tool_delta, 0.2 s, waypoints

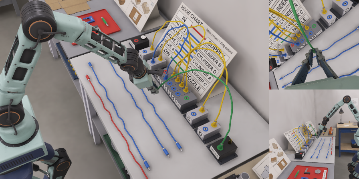R 90 996 855, 39 88 27, 12 25 -96, 12. Base. Camera 1121, 0 76 65, 100 0 0

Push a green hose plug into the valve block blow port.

R521524504500512485488 B500500500
